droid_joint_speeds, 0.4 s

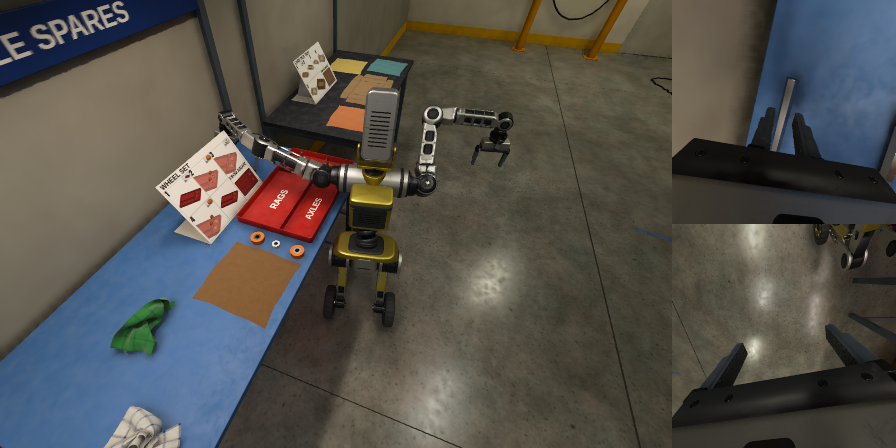R joints 129 -3 82 99 50 92 80, 246 -512 142, 0 0 -100, 0 100 0, 110. L joints -23 109 7 35 -74 83 -56, 288 783 51, 4 25 -97, -13 -96 -26, 26. Torso joints 233. Base. Camera -1015 13 1005, 67 9 -74, 14 -99 0

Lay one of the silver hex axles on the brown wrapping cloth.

[0.00, 0.00, 0.00, 0.00, 0.00, 0.00, 0.00, 0.00, -0.06, -0.03, 0.01, 0.00, 0.02, -0.06, 0.00, 0.77, 0.000, 0.000, 0.000, 0.000]
